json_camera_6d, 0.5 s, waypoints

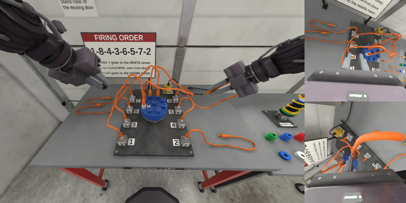R 248 -44 418, -52 32 79, 48 88 -4, 13. L -172 -61 349, 24 28 93, 95 -25 -17, 24. Base. Head 0 43. Camera 442, 0 -73 -69
{"right": {"position": [0.248, -0.044, 0.418], "rotation": [0.706, -0.357, 0.611, 0.481, 0.876, -0.044], "gripper": 0.013}, "left": {"position": [-0.172, -0.061, 0.349], "rotation": [-0.183, -0.926, 0.331, 0.952, -0.250, -0.175], "gripper": 0.024}, "base": [0.000, 0.000, 0.000], "head": [0.000, 0.752]}

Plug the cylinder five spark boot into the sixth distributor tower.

{"right": {"position": [0.180, -0.047, 0.352], "rotation": [0.282, -0.894, 0.347, 0.923, 0.352, 0.156], "gripper": 0.000}, "left": {"position": [-0.242, -0.078, 0.409], "rotation": [-0.647, -0.465, 0.604, 0.577, -0.817, -0.011], "gripper": 0.024}, "base": [0.000, 0.000, 0.000], "head": [-0.001, 0.752]}
